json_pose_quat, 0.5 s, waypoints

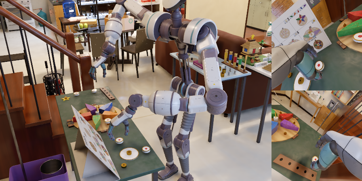R 379 -541 964, 0 1 -100, 98 -21 0, 66, tips 21 15 154, 30 101 155, 6 101 154. L 662 116 859, -1 0 -100, -95 31 1, 66, tips 22 -15 153, 30 -101 155, 6 -101 154. Camera 1435 1262 1819, -56 -70 -43, -77 64 -3
{"right": {"position": [0.379, -0.541, 0.964], "rotation": [0.003, -0.779, -0.627, -0.002], "gripper": 0.066, "thumb": [0.021, 0.015, 0.154], "index": [0.030, 0.101, 0.155], "middle": [0.006, 0.101, 0.154]}, "left": {"position": [0.662, 0.116, 0.859], "rotation": [0.003, 0.586, -0.810, -0.002], "gripper": 0.066, "thumb": [0.022, -0.015, 0.153], "index": [0.030, -0.101, 0.155], "middle": [0.006, -0.101, 0.154]}}

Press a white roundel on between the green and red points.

{"right": {"thumb": [0.021, 0.014, 0.154]}, "left": {"position": [0.662, 0.116, 0.851], "rotation": [0.003, 0.587, -0.810, -0.002], "gripper": 0.065, "thumb": [0.022, -0.016, 0.153], "middle": [0.006, -0.100, 0.154]}}
